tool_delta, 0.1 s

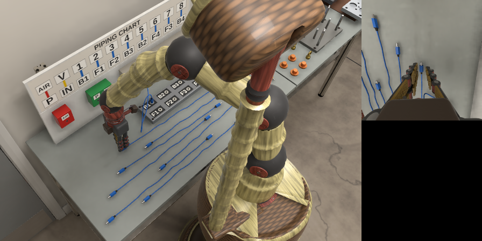R -210 1230 725, -1 100 0, -67 0 75, 23. Base. Camera 1287, 2 83 56, 100 -2 0

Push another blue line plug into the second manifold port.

R479498518500500503500 B500500500
